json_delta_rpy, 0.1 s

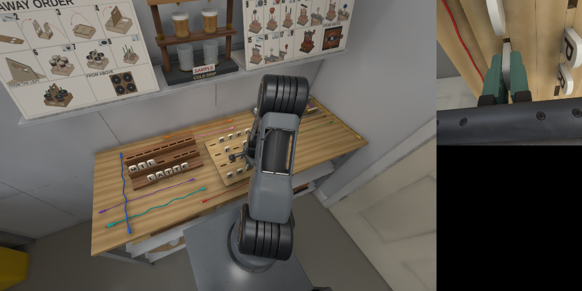R 376 -186 65, 1 0 -100, 100 1 1, 7. Base. Camera 10 137 804, 57 -24 -79, -38 -92 0

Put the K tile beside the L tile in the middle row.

{"arm": {"position": {"x": 4.6, "y": 9.5, "z": 13.8}, "grip": 0.00}}
